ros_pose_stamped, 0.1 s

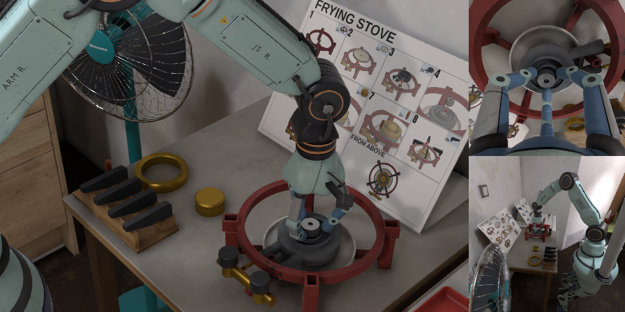R 492 -138 89, 0 0 -100, -86 51 0, 37, tips 0 -27 147, 23 13 146, -22 13 146. Base. Camera 4 -892 909, 34 72 -61, 90 -43 -1
pose: {position: {x: 0.4917, y: -0.1381, z: 0.0893}, orientation: {x: 0.496, y: -0.868, z: 0.001, w: 0.002}}
gripper: {position: 0.0369}
thumb: {thumb_x: 0.0000, thumb_y: -0.0268, thumb_z: 0.1467}
index: {index_x: 0.0231, index_y: 0.0134, index_z: 0.1463}
middle: {middle_x: -0.0225, middle_y: 0.0129, middle_z: 0.1463}
base: {forward: 0.0000, left: 0.0000, turn_left: 0.000}

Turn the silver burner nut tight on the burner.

pose: {position: {x: 0.4917, y: -0.1382, z: 0.0893}, orientation: {x: 0.494, y: -0.870, z: 0.001, w: 0.002}}
gripper: {position: 0.0349}
thumb: {thumb_x: 0.0000, thumb_y: -0.0243, thumb_z: 0.1467}
index: {index_x: 0.0211, index_y: 0.0125, index_z: 0.1463}
middle: {middle_x: -0.0206, middle_y: 0.0120, middle_z: 0.1463}
